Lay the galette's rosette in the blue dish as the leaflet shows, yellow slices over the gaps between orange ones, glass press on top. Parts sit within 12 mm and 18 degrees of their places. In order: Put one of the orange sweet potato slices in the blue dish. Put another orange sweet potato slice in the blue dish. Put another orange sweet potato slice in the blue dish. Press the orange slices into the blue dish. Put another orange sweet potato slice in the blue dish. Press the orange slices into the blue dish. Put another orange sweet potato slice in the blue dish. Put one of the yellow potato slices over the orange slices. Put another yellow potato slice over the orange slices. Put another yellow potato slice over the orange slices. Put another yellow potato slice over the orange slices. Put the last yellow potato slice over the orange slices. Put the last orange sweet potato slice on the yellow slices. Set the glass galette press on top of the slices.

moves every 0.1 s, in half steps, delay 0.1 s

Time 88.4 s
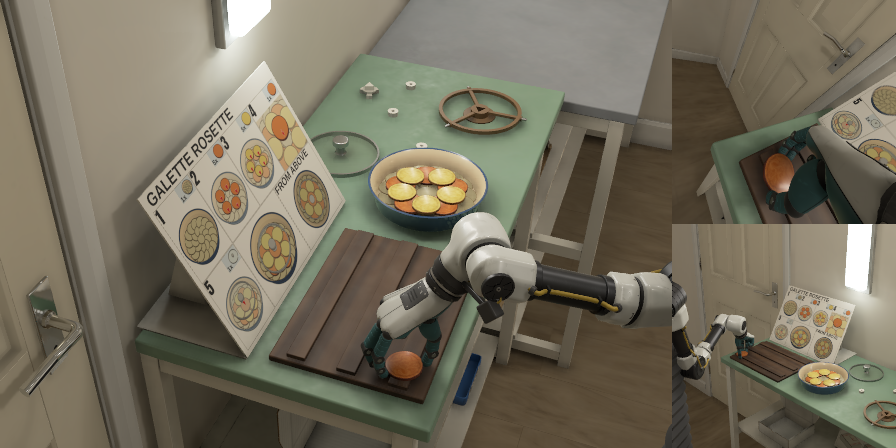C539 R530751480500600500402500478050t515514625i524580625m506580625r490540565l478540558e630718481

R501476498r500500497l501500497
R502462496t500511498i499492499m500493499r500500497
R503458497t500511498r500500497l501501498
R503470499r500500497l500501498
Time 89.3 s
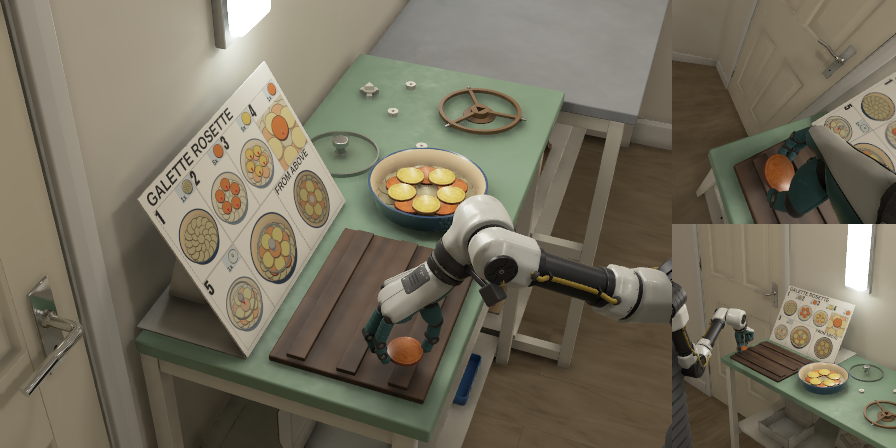C539 R530744480500600500402500478047t515516624i524578625m506578625r490541558l479541553e629718481

R507470526500504500500
R509472551502506501500r500501499l500500499
R511482574502506501500
R516492588500508500500
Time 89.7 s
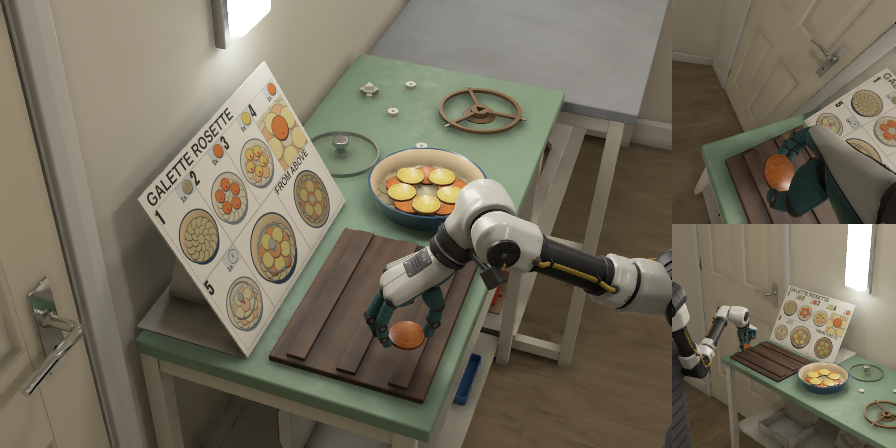C539 R531739489499600500402500481047t515516624i524578625m506578625r490541557l478542551e629718491

R516494597500510500500r499502499
R518494600500508500500
R518496600500508500500
R518496600500510500500
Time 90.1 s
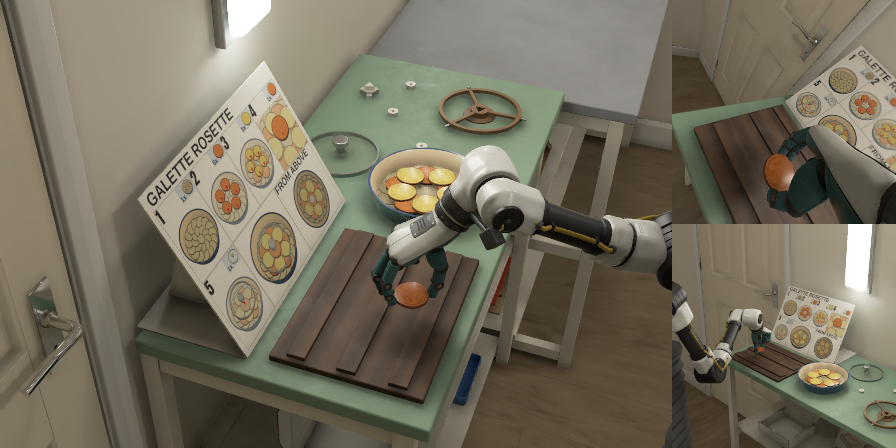C539 R534739510500600500401500487047t515516624i524578625m506578625r490543556l478542551e634715514

R516496599500510500500
R516496599500510500500
R518496600500510500500
R518496600500510500500
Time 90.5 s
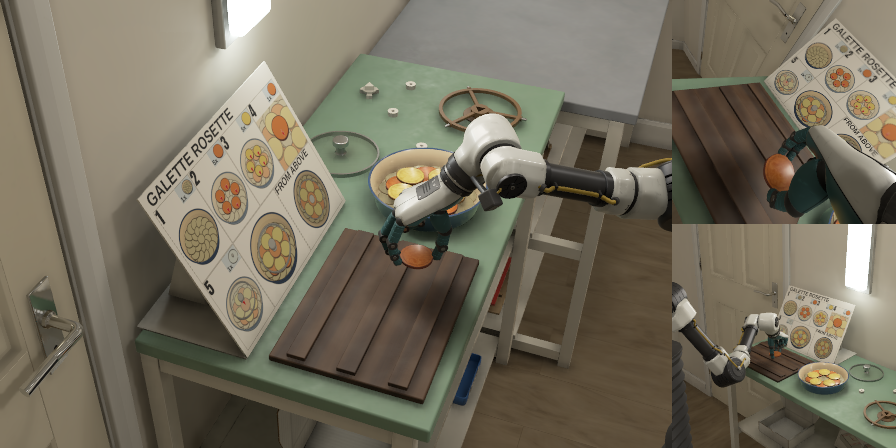C539 R537739533500600500400500495047t515516624i524578625m506578625r490543556l478542551e640706536

R515496601500510500500
R516496599502508501500
R517496602502508501500
R516496599500510500500
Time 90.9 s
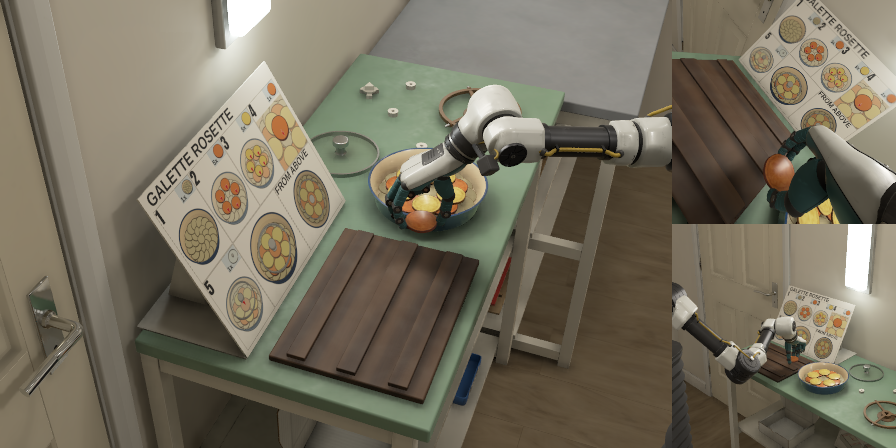C539 R540739552500600500400500501047t515516624i524578625m506578625r490543556l478542551e644696548

R516496599500510500500
R518500600502510501500
R515506595502508501500
R513518574500508500500
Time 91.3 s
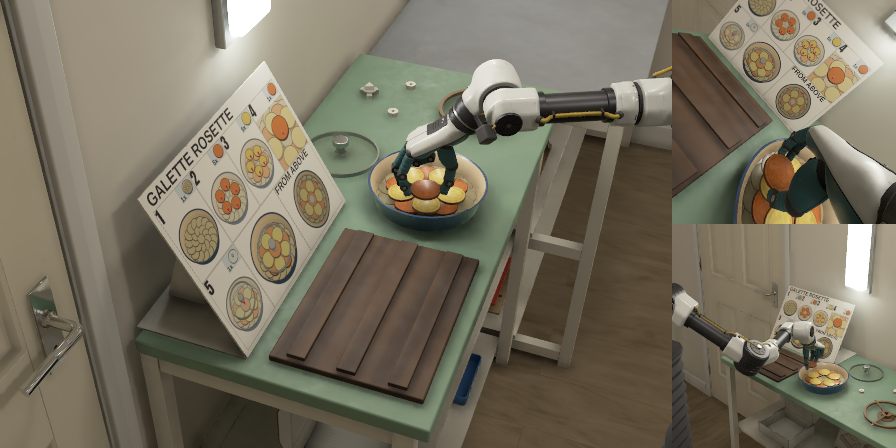C539 R543740577500600500400500509047t515516624i524578625m506578625r490543556l478542551e646683558

R509526553500506500500
R507530526
R503524508t501509499i499495499m500496499
R501514498t500503500i500498500m500499500
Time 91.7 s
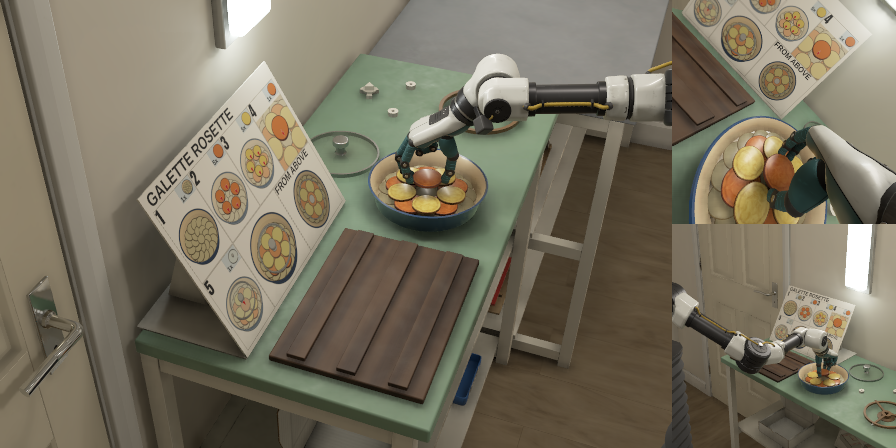C539 R545746588500600500401500512047t515516624i524578625m506578625r490543556l478542551e643685556

Rt500499500i500501500m500501500
Rt500497500i500503500m500503500
Rt500496500i500505500m500505500
hold
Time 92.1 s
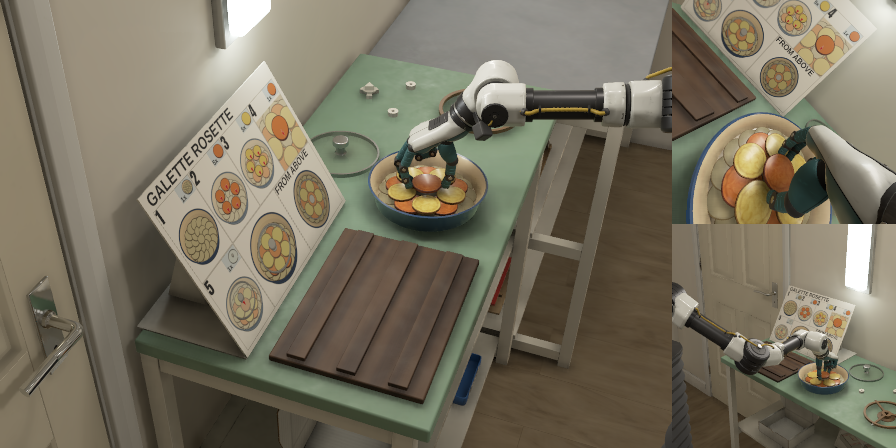C539 R544747588500600500401500512051t515514625i524580625m506579625r490543556l478542551e642686555

Ri500502500m500502500r500499502l500499501
R502494496r501496504l501497503
R501480498r500499505l501498505
R500464500500504500500r500499503
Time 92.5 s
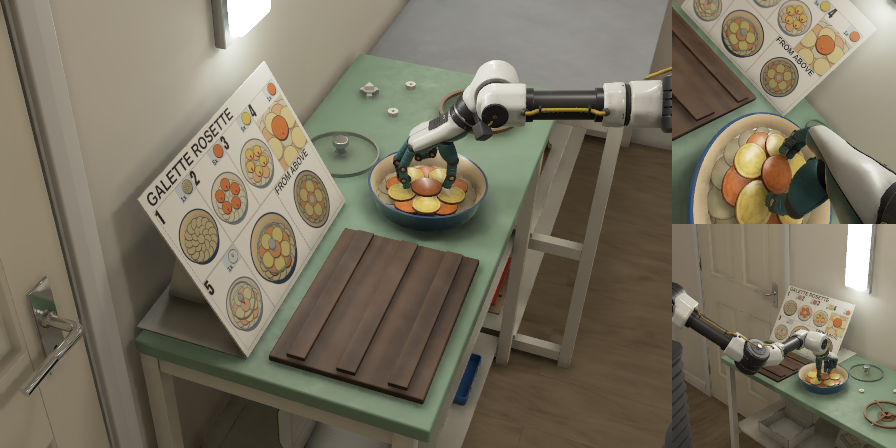C539 R544747587500600500401500512057t515511625i524583625m506583625r490540559l478539553e643685556

R496462505500514500500r500501504
R493468508500524500500t500504500i500496500m500496500r500499505l500500504
R486476514499532502500i500498500m500498500
R482484518500534500500i500497500m500497500
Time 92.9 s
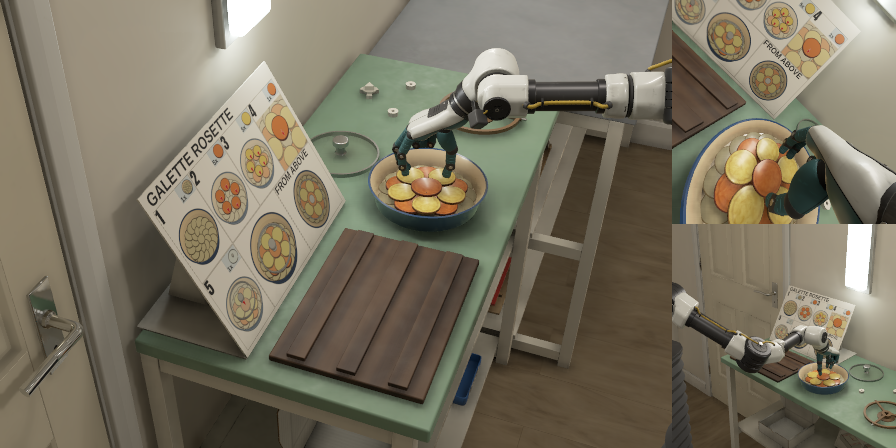C539 R544741589500600500402500521056t515511625i524582625m506582625r490541563l478539557e643684557

R481492520500532500500t500503500i500498500m500498500l501500501
R484496519502528501500t500499500i500499500m500499500
R488498514502522501500t500499500
R492498510502516501500t500499500
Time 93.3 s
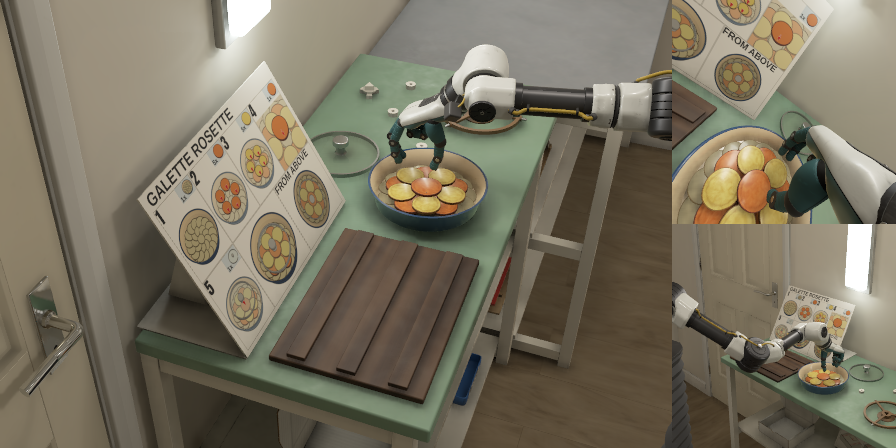C539 R539739594500600500410500544049t515515625i524579625m506579625r490540566l479539559e637688553

R497496503501510498500
hold
R501494498502500501500
hold
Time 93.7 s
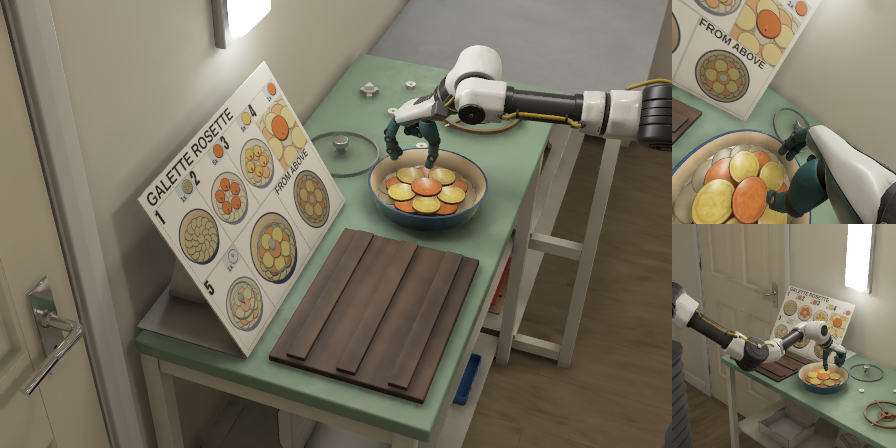C539 R538739595500600500414500551050t515514625i524579625m506579625r490540566l479539559e633689550

hold
hold
B500496502
B500489505
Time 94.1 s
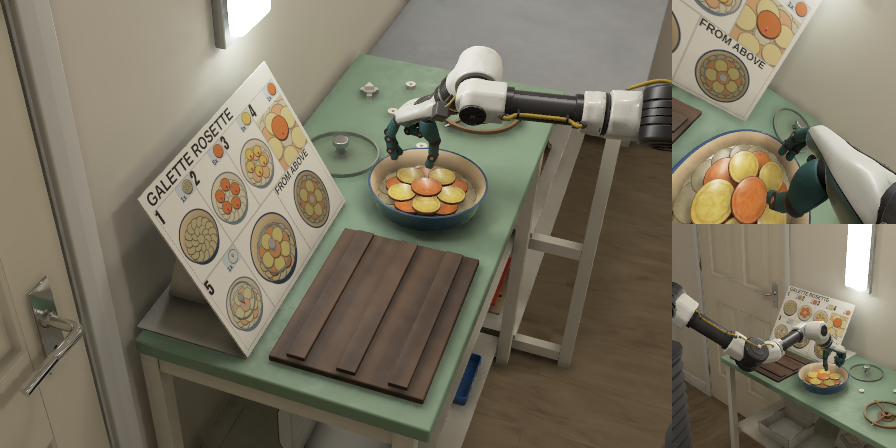C539 R538739595500600501414500550050t515514625i524579625m506579625r490540566l479539559e633689551

B500481509
B500474512
B500468515
B500463517
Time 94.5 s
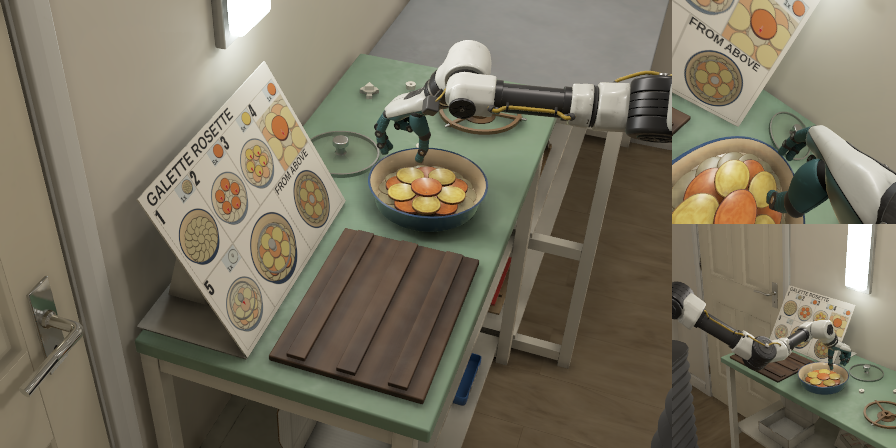C539 R531739602500600500412500547050t515514625i524579625m506579625r490540566l479539559e628689560

B500459519
R502496496 B500457520
B500456521
B501456521
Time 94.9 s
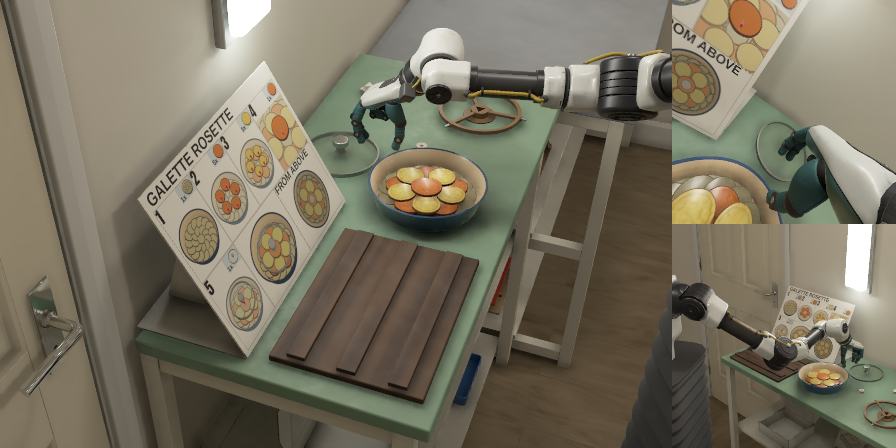C539 R520739612500600500409500542050t515514625i524579625m506579625r490540566l479539559e619689576

B501458520
B500461518
B500466516
B500472514
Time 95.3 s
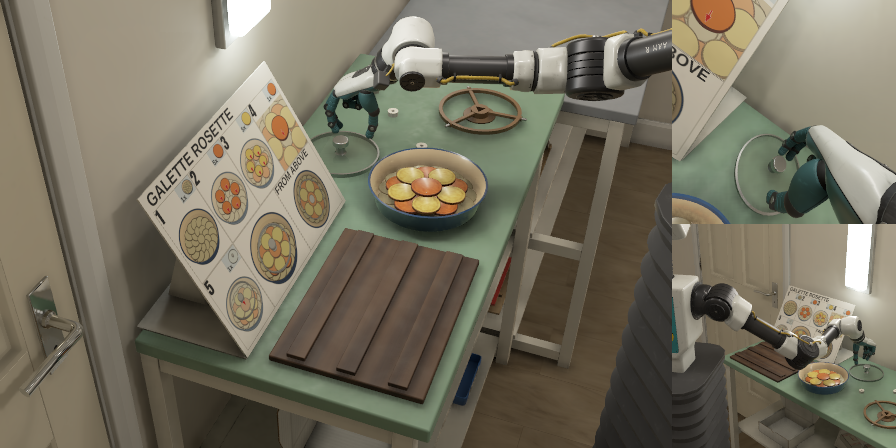C539 R508739621500600500407500537050t515514625i524579625m506579625r490540566l479539559e610689591

B500478511
B500485507
B500492503
hold
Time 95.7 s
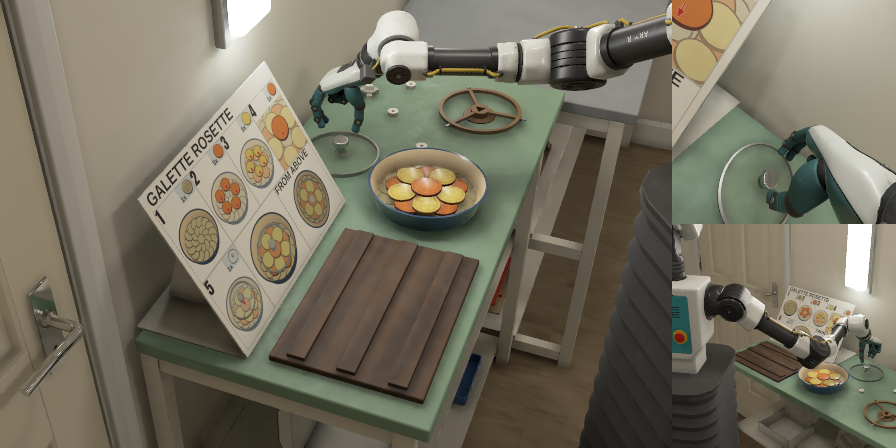C539 R504739624500600500406500534050t515514625i524579625m506579625r490540566l479539559e606689597

hold
hold
hold
hold
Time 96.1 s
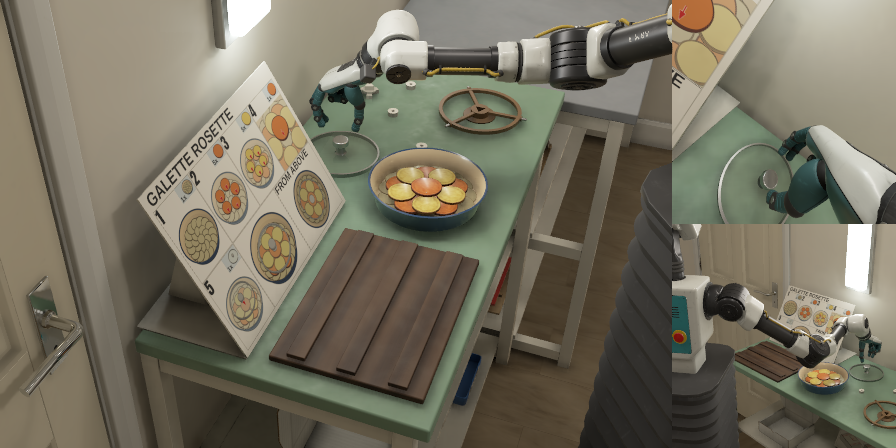C539 R504739623500600501406500534050t515514625i524579625m506579625r490540566l479539559e606689596

R502516505
R505532509
R505538504
R503534499500500500500
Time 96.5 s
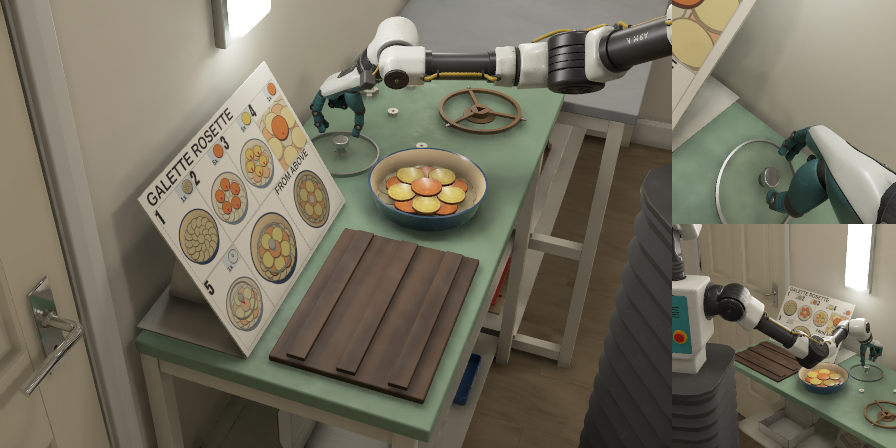C539 R504745625500600500406500535050t515514625i524579625m506579625r490540566l479539559e605691594

R503526499
R503518499t500506500i500494500m500494500
R503508499t500512500i500488500m500488500
R503502497t500512500i500488500m500488500
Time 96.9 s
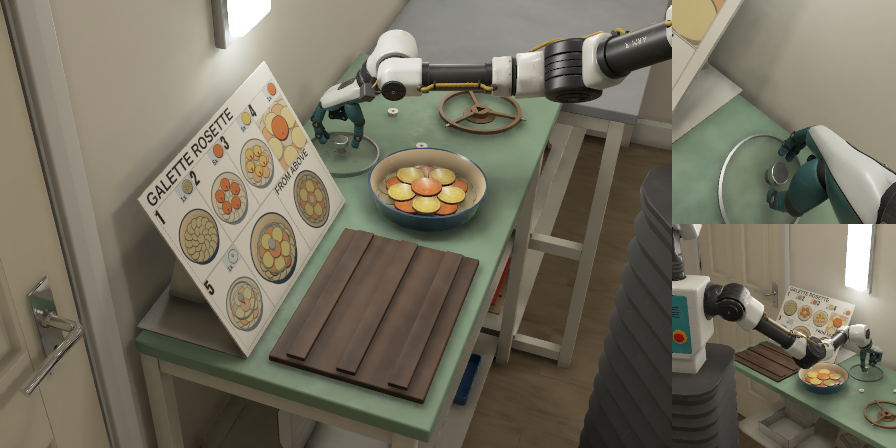C539 R504750625500600500406500534039t515519625i524574625m506573625r490540566l479539559e604693592

Rt500511500i500488500m500488500
Rt500502499i500500499m500500499
Rt501510497i499498499m500499498r500500498l500500499
Rt502521493i498493497m499495496r500500497l500500497
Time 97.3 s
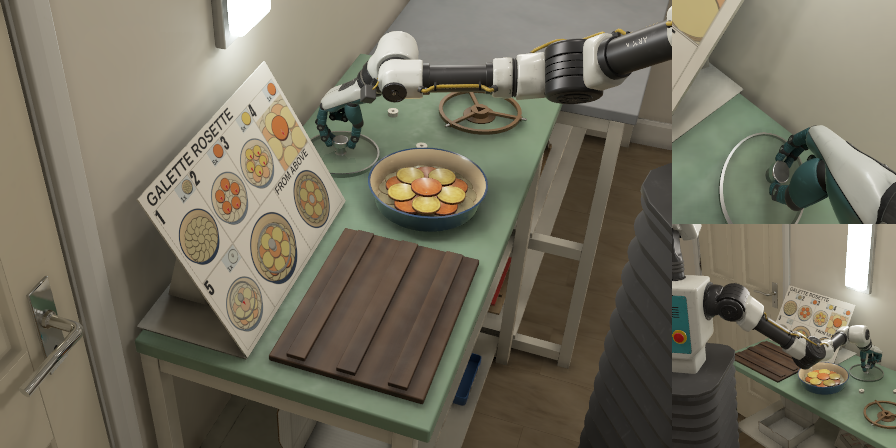C539 R505750625500600500406500535027t515524624i524567625m506566624r490540565l479539559e604693592

Rt503526491i498489497m499491496l501500497
R501496498t503523492i499488496r500500497
Rt503525492i499485496m500489497r500500497l501501498
Rl500500498
Rr500500497l500500498
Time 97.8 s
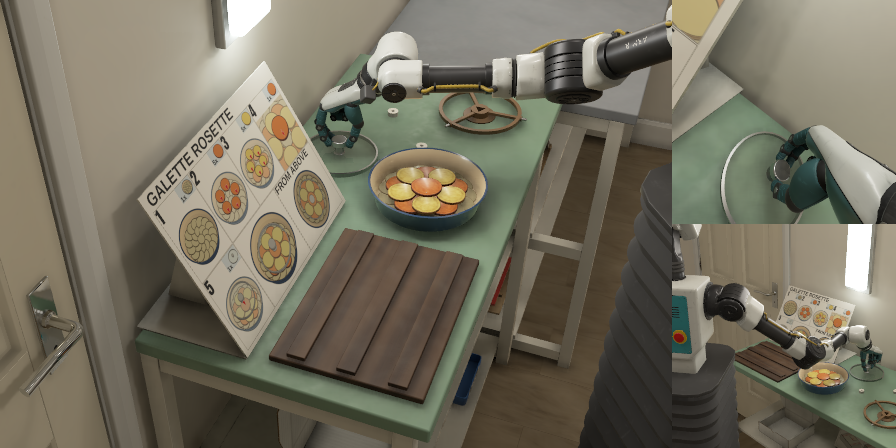C539 R504750625500600500406500534023t515527624i524567625m506565624r490540561l479540555e604693592

R501494498l500500498
R502486496r500501497l500501498
R502476496
R503456499
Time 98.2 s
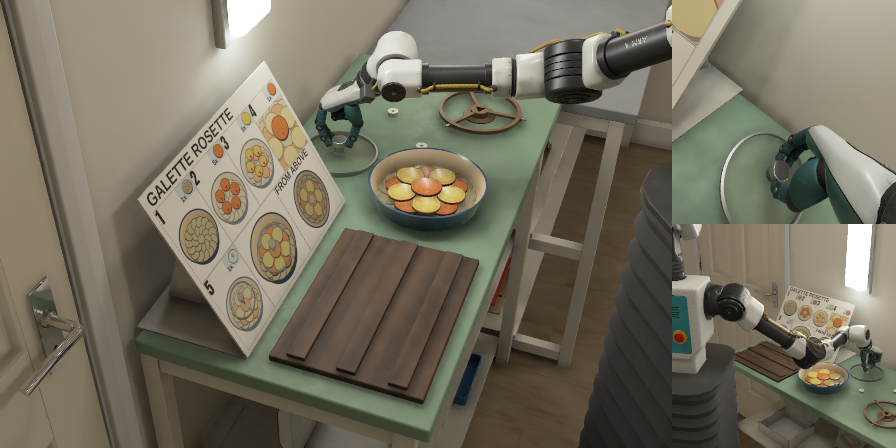C539 R504749625500600500406500535023t515527624i525566625m506564624r490540558l479540553e604693592

R503446499r500501499l500501499
R503456499
R503478497
Rm500489495r500501499l500501499
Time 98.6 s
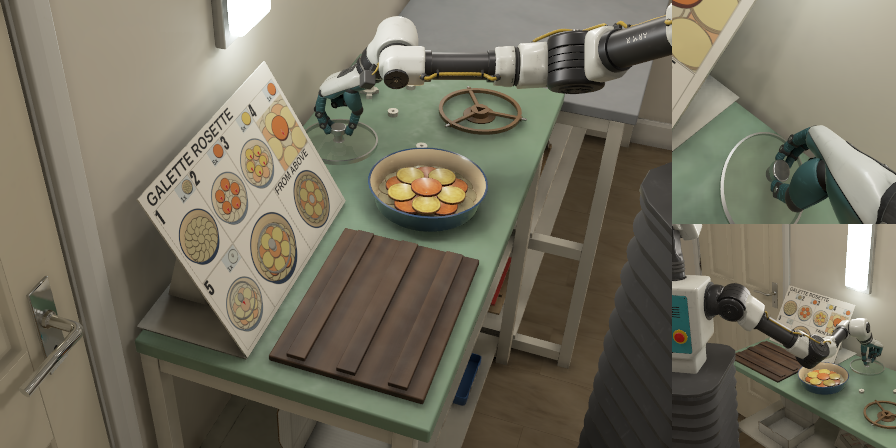C539 R504742625500600500406500535023t515527624i525566625m506565624r490541557l478541552e606690596

hold
R503492497
R505476493
R508462490500502500500
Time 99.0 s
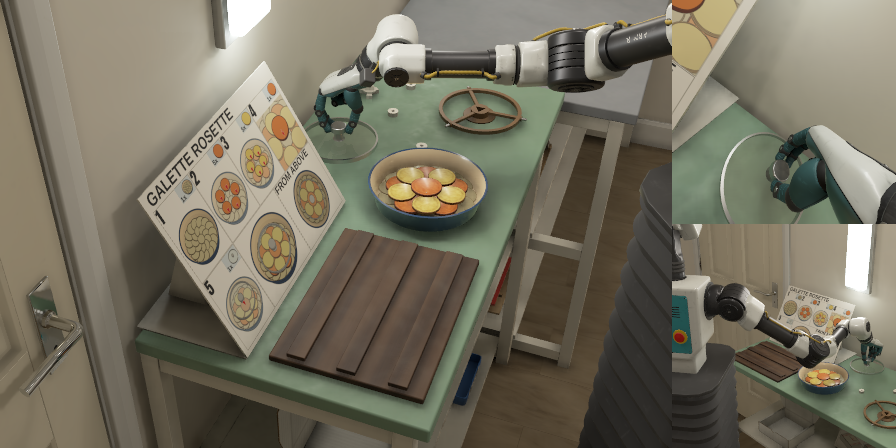C539 R504742625500600500406500535023t515527624i525566625m507564624r490542556l478542551e606690596

R514460482499506502500
R523468470500510500500
R530476458500514500500
R533482451500516500500
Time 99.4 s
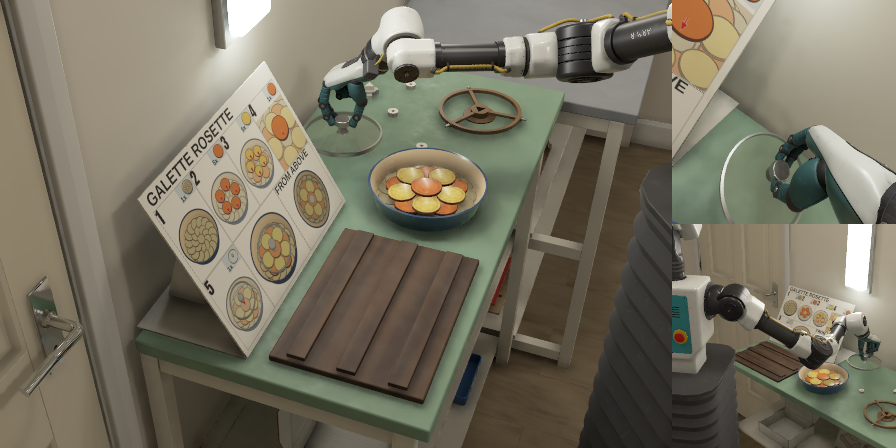C539 R507735620500600500408500540023t515527624i525566625m507564624r490542556l478542551e612688601

R540488445498518499500
R545490443500520500500
R552494437500522500500
R558496431498524499500
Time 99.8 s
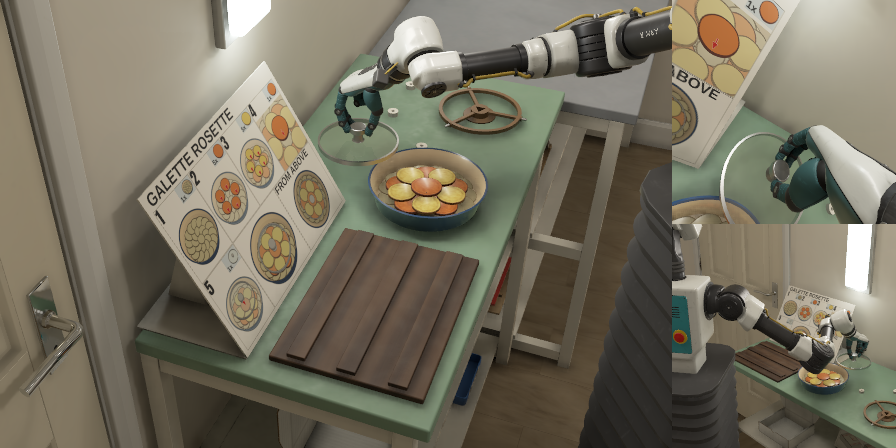C539 R515734610499600500414499551023t515527624i525566625m507564624r490542556l478542551e618687604

R565494429498526499500
R571494432501526498500
R577500438501526498500
R578506447499526497500
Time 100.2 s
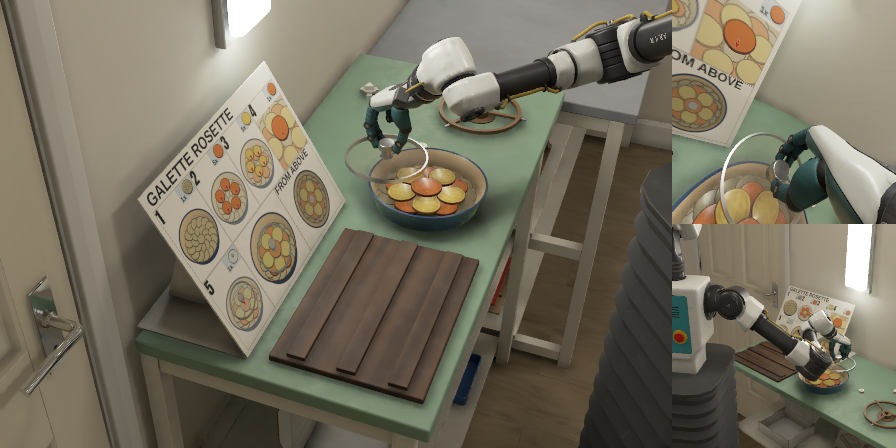C539 R531734594499600500427499568023t515527624i525566625m507564624r490542556l478542551e628693603

R567514463499522497500t504525491i497485495r499501500
R551522475501516498500
R531526487501510498500
R514522493
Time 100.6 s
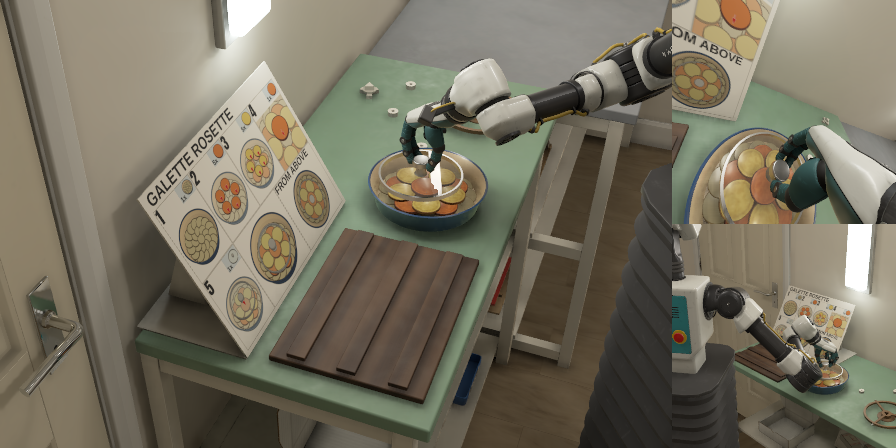C539 R544738588499600500437500578023t516527624i524566625m507564624r490543556l478542551e636700597

R503510497
hold
hold
hold
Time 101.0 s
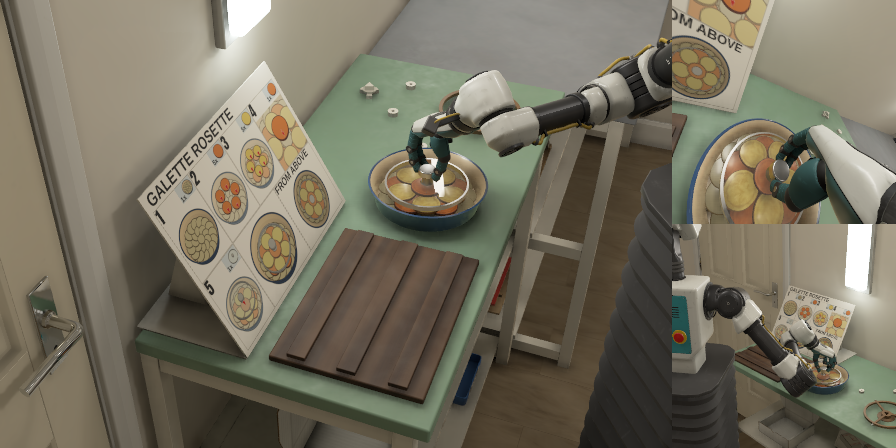C539 R545741588500600500438500579023t516527624i524566625m507564624r490543556l478542551e637701596

hold
hold
R497496497
hold
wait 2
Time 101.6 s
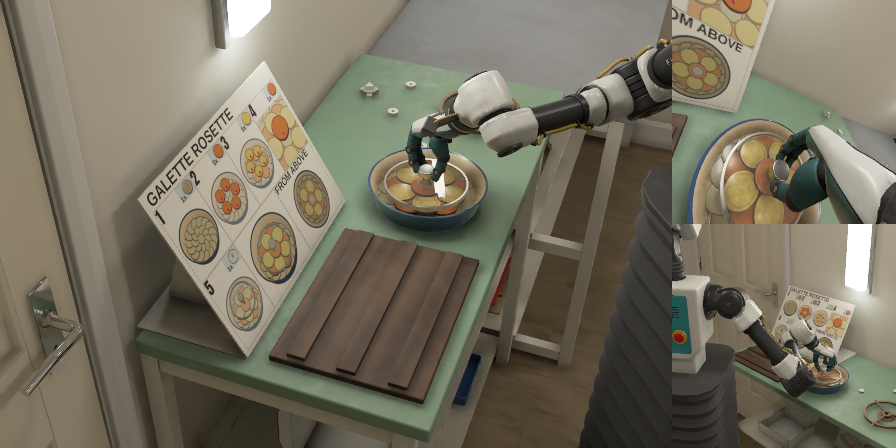C539 R545741588500600500438500579023t516527624i524566625m507564624r490543556l478542551e636702595

R500498496t501513497i499492498m499495498
R502500496t501500500i500499500m500499500
Rt500498500i500502500m500502500
R501498498t500496500i500504500m501504500
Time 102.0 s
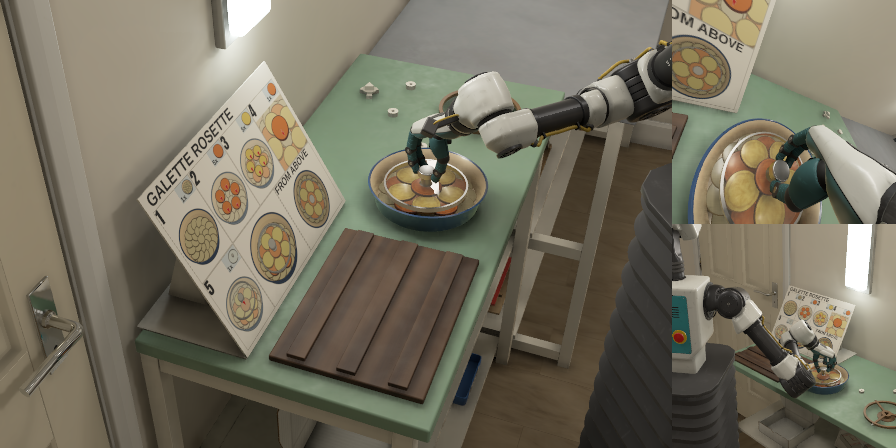C539 R545741588500600500438500579026t516525624i524567626m506565624r490543556l478542551e637702595

Rt500491500i500510500m500511500r500499502l500499501
Rt499479500i500522500m500523501r500498504l501498505
Rt499471500i500530500m500529501r500499503l500499503
R499494497t500473498i499524499m500529500r500499506l501499505
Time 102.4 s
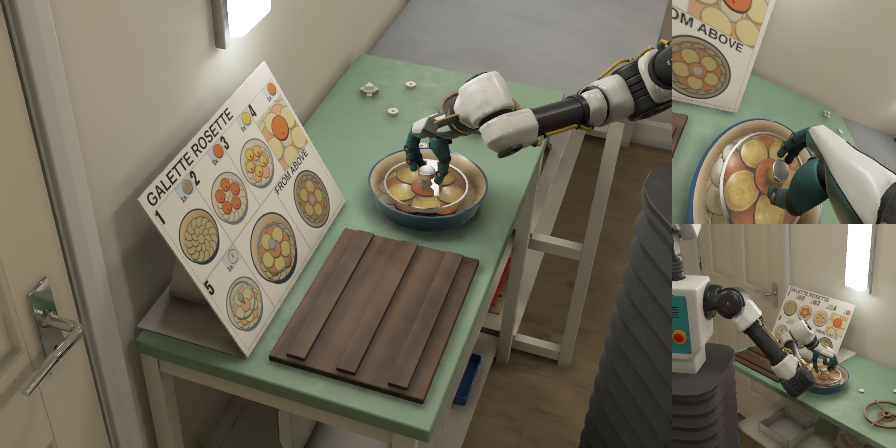C539 R545741588500600500438500579059t515510625i524585626m507583625r490541559l478540554e637702595

R499478497t500483498l501499504
R498458495i500506498r500499505
R492442493r500500502l500500502
R480432490r500500502
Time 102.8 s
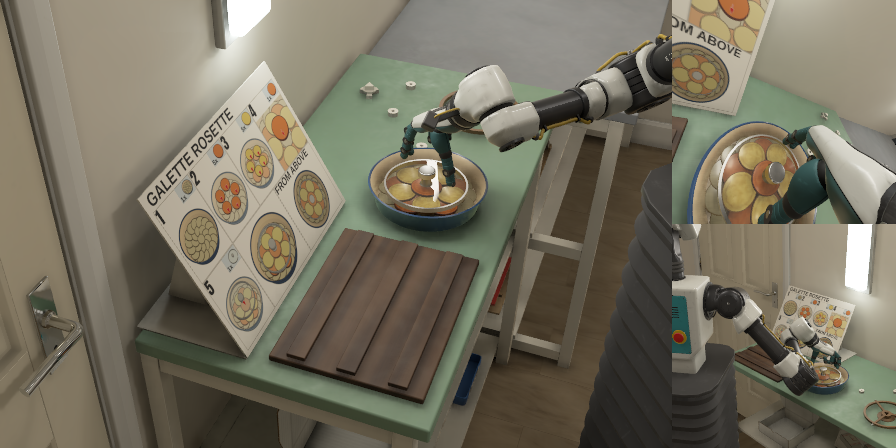C539 R544735587500600500438500579096t515487623i524605624m507606625r490540565l479539558e634697600

R461428489l500500501
R445428493
R436434508
R438440524
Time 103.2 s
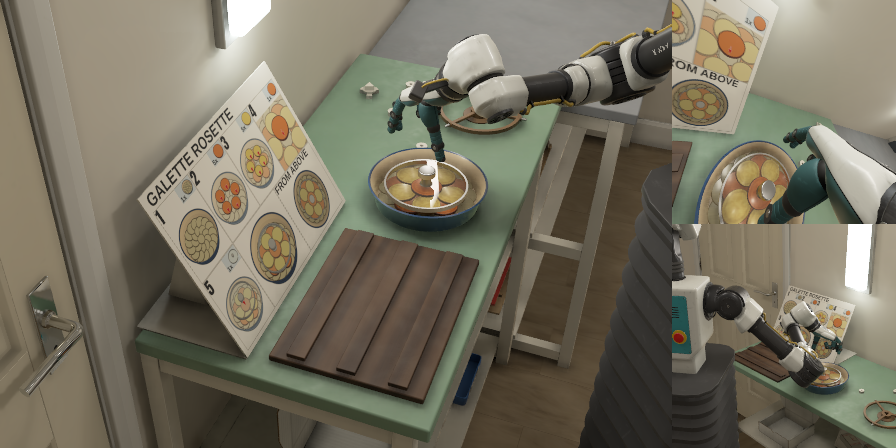C539 R535721586500600500438500579096t515487623i524606624m507606625r490540566l478539559e620697596

R448446533
R462454534
R476466527
R486474518
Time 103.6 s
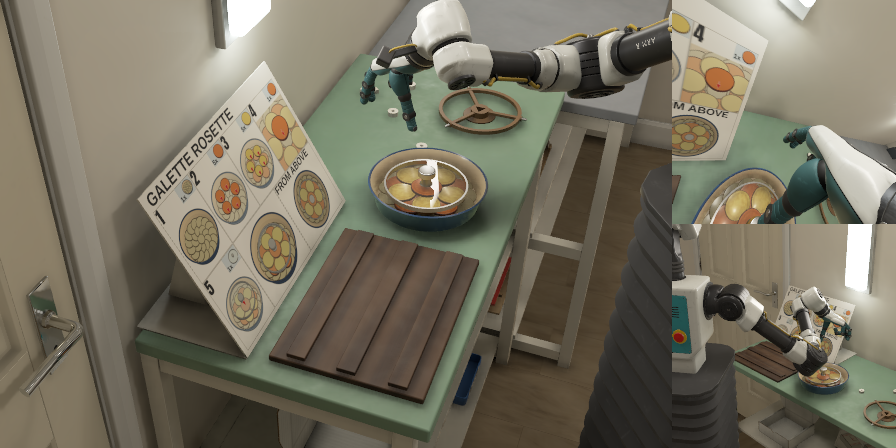C539 R525710594500600500438500579096t515487623i524606624m507606625r490540566l478539559e612691598

R493486508
R498494499
hold
hold
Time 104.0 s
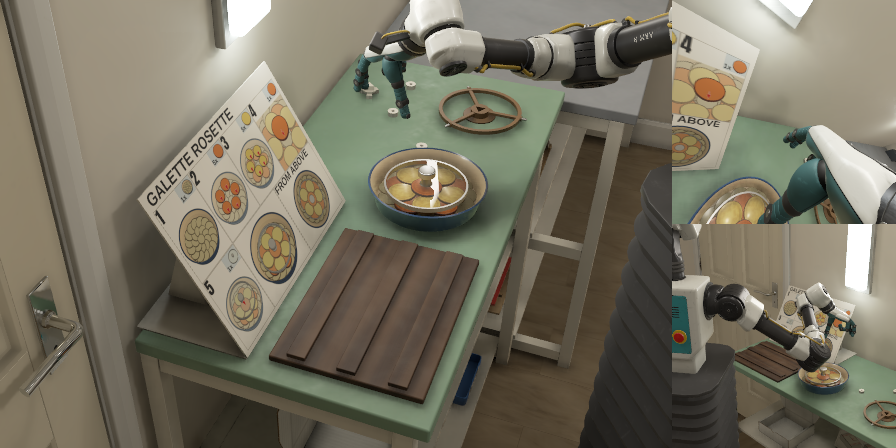C539 R523708595500600500438500578096t515487623i524606624m507606625r490540566l478539559e611690599

hold
hold
hold
hold
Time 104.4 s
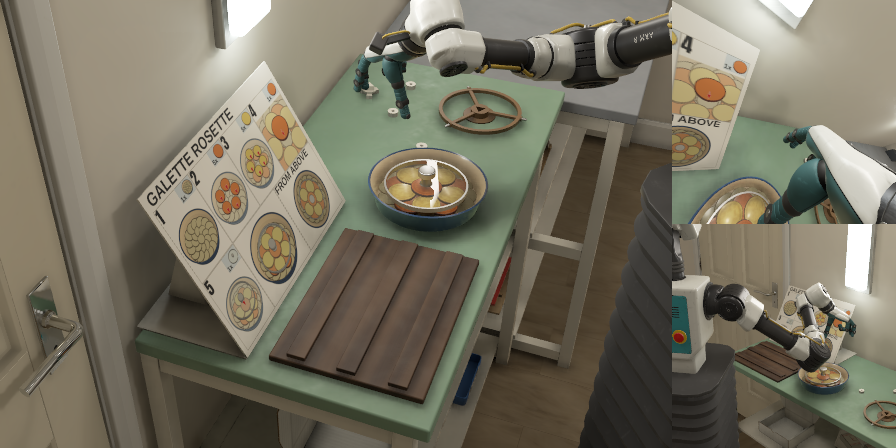C539 R523708595500600500438500578096t515487623i524606624m507606625r490540566l478539559e611690599

hold
hold
